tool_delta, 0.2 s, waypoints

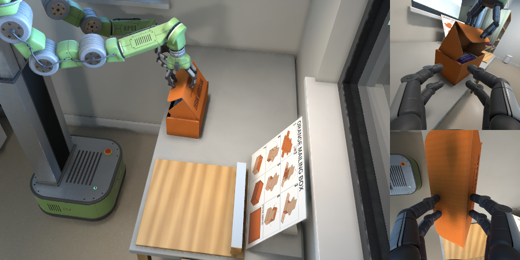R -36 1116 1245, 12 99 -1, 98 -12 -14, 56, tips 19 -36 147, 18 37 147, -18 36 147, -18 -37 147. L -87 1199 1481, 48 18 -86, -84 -20 -51, 45, tips 19 30 147, 18 -30 146, -18 -31 146, -18 31 147. Base. Camera 2104, 1 75 66, 100 -1 0

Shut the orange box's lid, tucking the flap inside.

R498487516492500502499t500500500i500499500m500500500r500501500 L499500500500500500501t500500500i500500500m500500500r500500500 B500500500
